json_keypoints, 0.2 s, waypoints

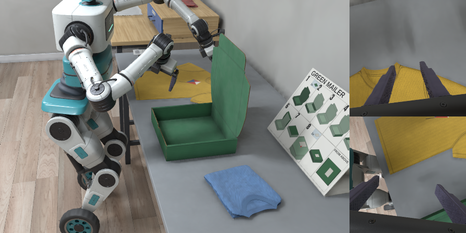R 361 -171 147, -12 55 -83, 91 -27 -31, 128. L 658 72 86, 44 9 -89, 19 -98 0, 55. Base. Camera 440 -1638 824, 0 87 -50, 100 2 3
{"right": {"points": [375.2, -237.1, 246.6, 293.5, -150.9, 170.6, 428.0, -191.5, 124.0]}, "left": {"points": [604.2, 61.4, 193.2, 664.5, 35.1, 86.0, 650.6, 108.8, 86.3]}, "base": [0.0, 0.0, 0.000]}

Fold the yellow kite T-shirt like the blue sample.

{"right": {"points": [372.5, -187.6, 249.7, 291.9, -94.6, 180.8, 414.1, -151.7, 119.9]}, "left": {"points": [604.0, 61.5, 193.0, 664.3, 35.0, 85.9, 650.4, 108.7, 86.1]}, "base": [-0.2, 0.0, 0.000]}
